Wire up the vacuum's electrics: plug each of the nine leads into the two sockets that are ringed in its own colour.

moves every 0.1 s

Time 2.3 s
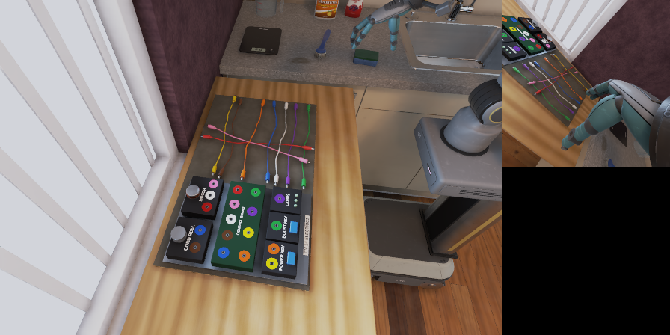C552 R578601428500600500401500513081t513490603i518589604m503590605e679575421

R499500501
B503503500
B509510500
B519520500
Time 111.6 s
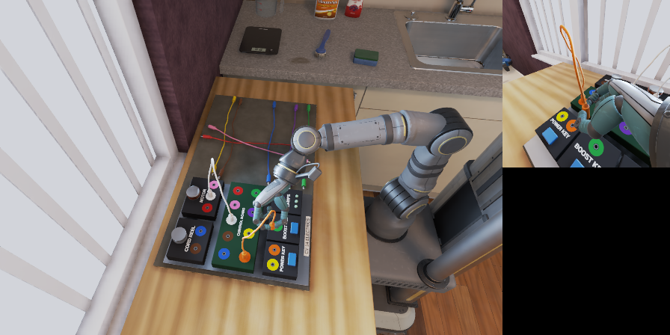C552 R512656323515568428402502481002t516528590i515547592m506538552e608619369

R505519478490497499500
R503511488494498500500
R501505495497499500500
hold
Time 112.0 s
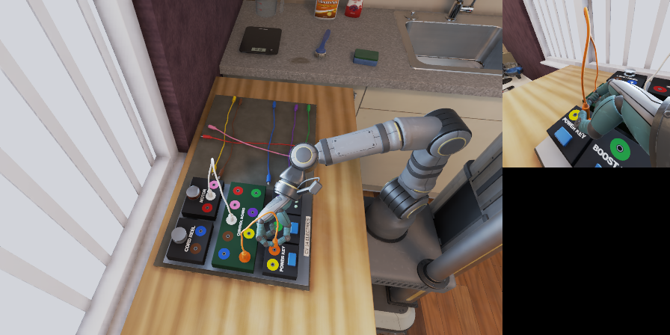C552 R513660317517561423402500479002t516528590i515547592m506538552e607619368

hold
hold
R499503500502500501500
R499507499503500502500
R499510499505500503500
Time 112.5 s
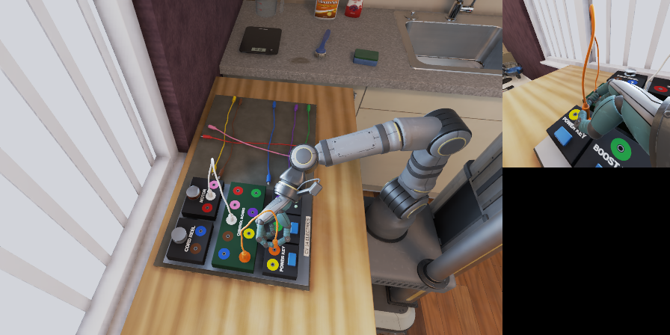C552 R513661317516562424402499479002t516528590i515547592m506538552e607619368

R499510499505500503500
R499508500
R499506500
R499504501
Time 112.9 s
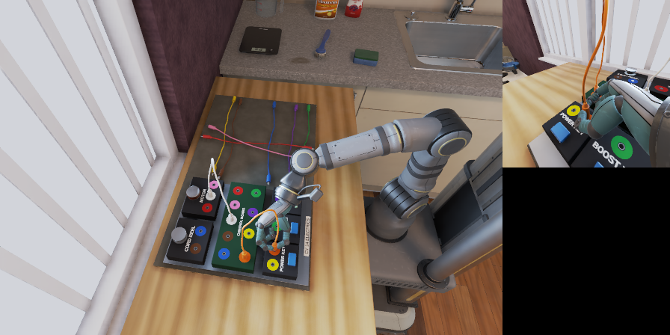C552 R513664317515566426402498478002t516528590i515547592m506538552e607619368

R500504501
R500504501t499506498
R500504501t500508497i502492496
Rt500509496i502491495
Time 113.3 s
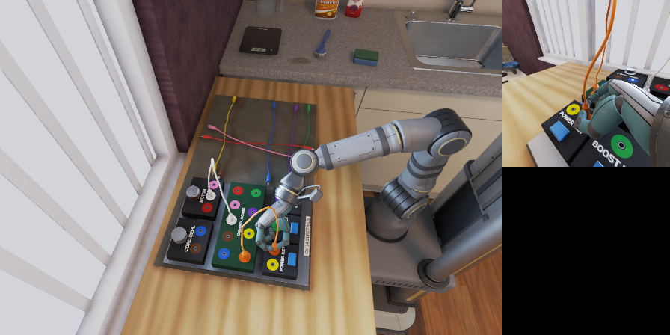C552 R513665317515566426402498479002t516528590i516547591m506538552e607619368

Rt500510496i502490494
Rt500512495i501489493
Rt500513494i501488492
Ri503488493
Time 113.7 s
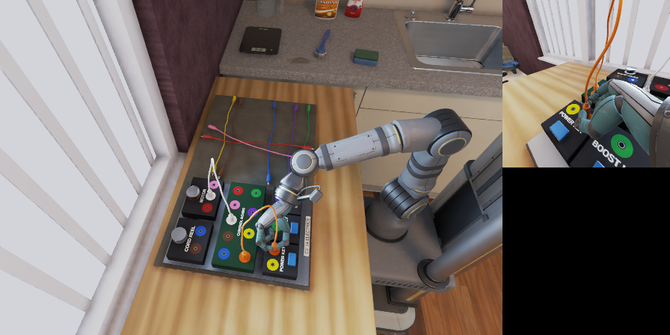C552 R513665317515566426402498479001t516529590i516546591m506538552e607619368

hold
Rt500512495
hold
Rm499499504
Rm499500505
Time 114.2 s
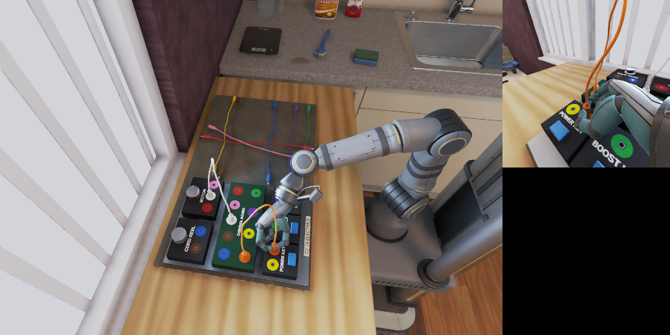C552 R513665317515566426402498479000t516529590i516547591m505538554e607619368

Rm499500506
Rm500500505
Rm500499504
Rm500499504
Rm500499503
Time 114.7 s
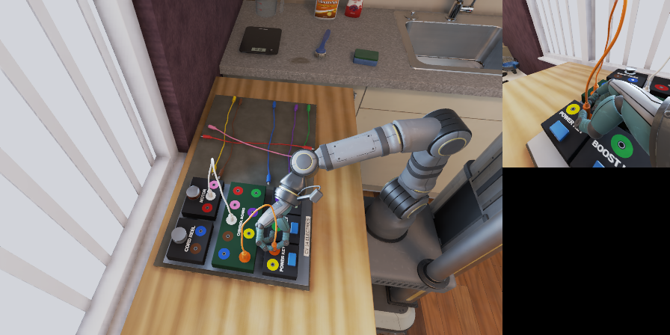C552 R513665317515566426402498479000t516529590i516547591m505537560e607619368

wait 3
Rm500498503
hold
Rm500499503
Rm500499503
Rm500499504
hold
Rm500499503
hold
hold
Rm500499504
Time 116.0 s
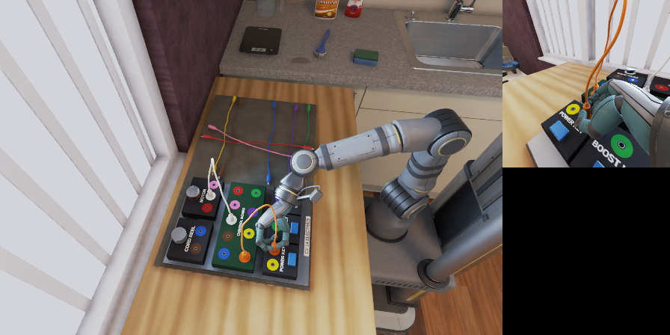C552 R513665317515566426402498479000t516529590i516547591m505532569e607619368

hold
hold
Rm499500504
Rm499501505
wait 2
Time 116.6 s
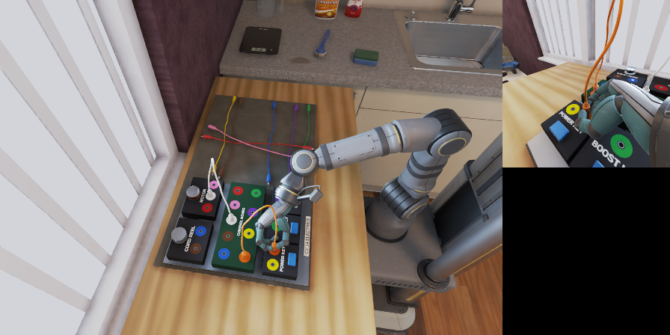C552 R513665317514566426402498479000t516529590i515547592m505531573e607619368

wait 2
Rm500500506
Rm500501507
Rm501502507
Rm500503508
Rm500504509
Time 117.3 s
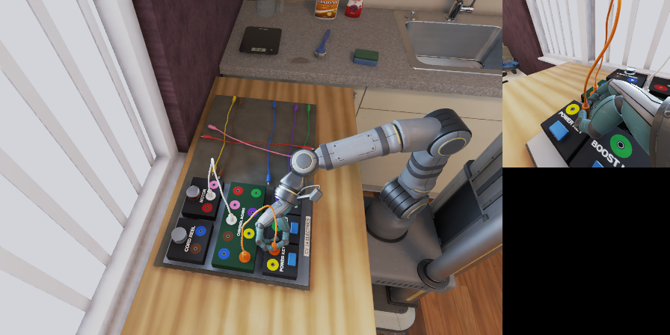C552 R513665317514566426402498479000t516529590i515547592m505530576e607619368

Rm499505509
hold
Rm499500506
Rm499500505
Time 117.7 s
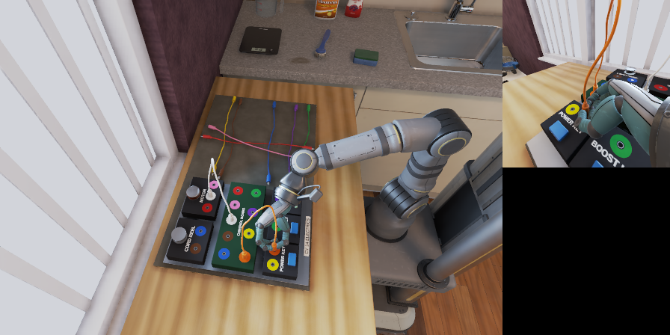C552 R513665317514566426402498479000t516529591i515547592m505530581e607619368

Rm499499505
Rm499501506
hold
Rm500504508
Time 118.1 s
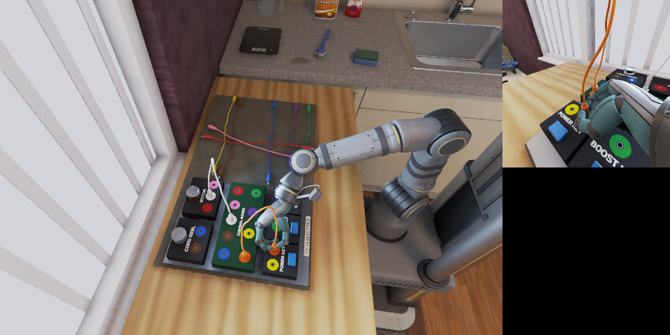C552 R513665317514566426402497479000t517528591i515547592m504529583e607619368

hold
hold
hold
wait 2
R502503498
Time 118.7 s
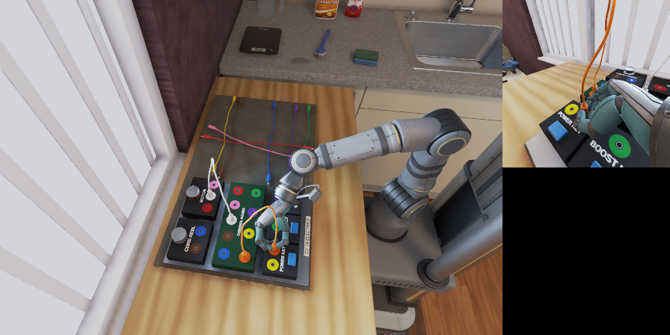C552 R512665318514566426402497479000t517528591i515547592m504529584e607619368

R503503498
R503504498
R503505498
R503507498
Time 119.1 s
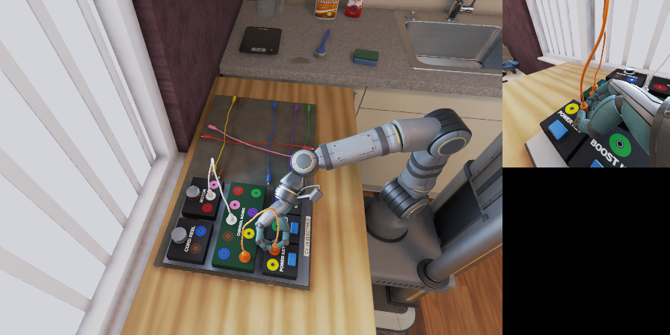C552 R513665318514566426402497479000t517528591i515547592m504529584e607619368

R503507498
R503508498
R503508498
R503509498
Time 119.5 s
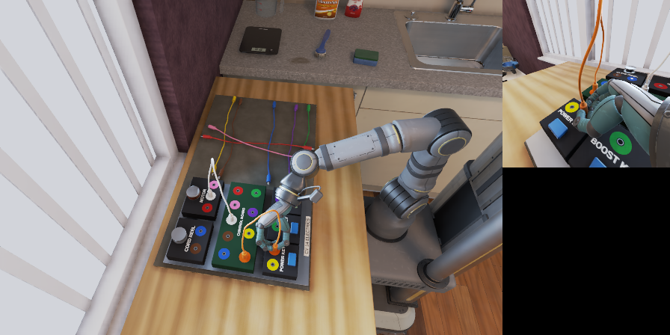C552 R513666318514566426402497479000t518528591i515547592m504529585e607619368

R503510498
R503510498
R502510498
R502509498
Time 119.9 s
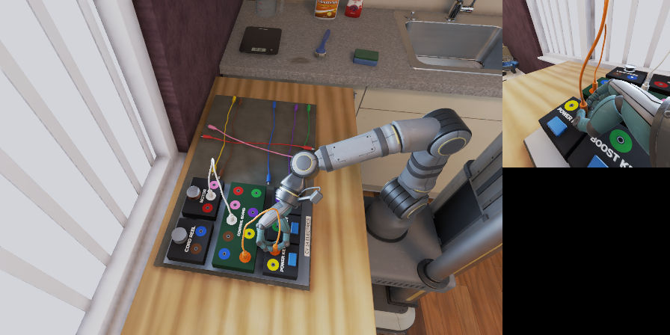C552 R513667318514566426402497479000t518529591i515548593m504529585e607619368

R502511498
Rm501503505
Ri503488493m501505508
Rm500507509
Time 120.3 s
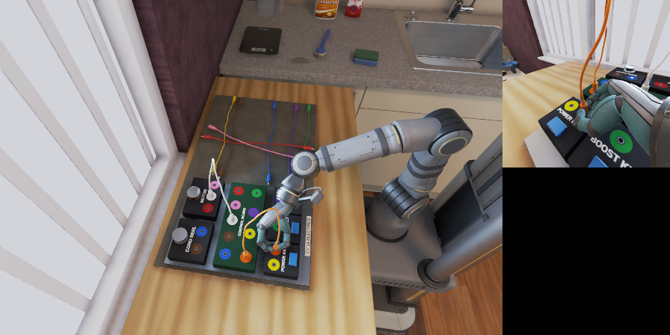C552 R514667318514566426402496479000t518529591i515548593m506529585e607619368

Rm498509510
Rm497512511
Rm497513512
hold
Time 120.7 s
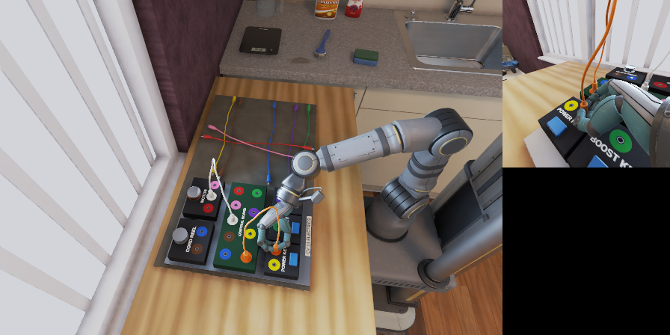C552 R514667318514566426402496479000t518529591i515548593m505529585e607619368

hold
hold
hold
hold
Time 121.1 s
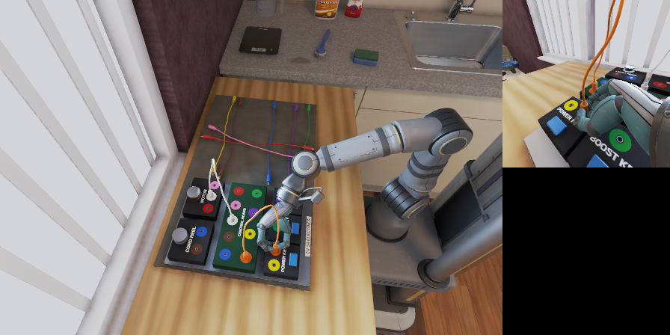C552 R514667318513566426402496479000t518530591i515548593m505529586e607619368

R500506499t498508496i502491495m500502502
R500501500t499502499i500498499m500501501
R500500500t500499500i500501500m500501500
R500500501t500498500i500502500
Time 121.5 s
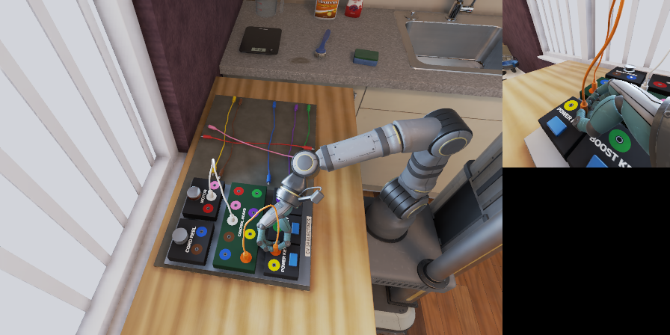C552 R514667318514567427402498479000t519528591i515549593m505529585e607619368

R499498503t500498500i500502500
R498495507t500498500i500502500
R497491511t498494501i499507499m500501490
R497488515t497494501i499506499m500502484
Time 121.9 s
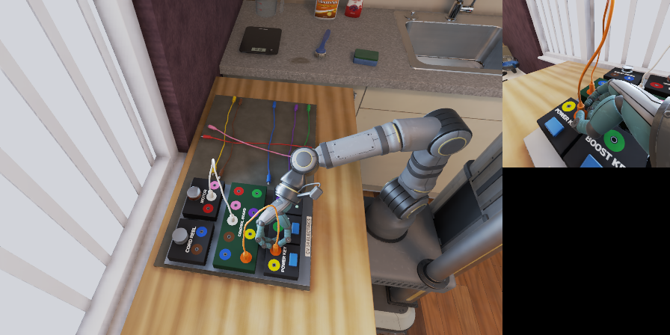C552 R513665320515566427402498478005t518524591i515554593m505530580e607619368

R497488514t496497500i499504499m500504483
R498490512m500505488
Rm500503495
R499497504t499501499m500503496
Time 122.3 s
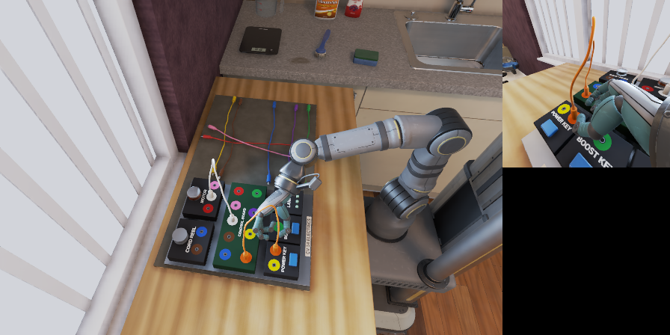C552 R513662323515566426402498479010t515523591i514556592m505535565e608619369

hold
Ri500499499m500502498
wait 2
R498494507502503498500
R497487515504507495500
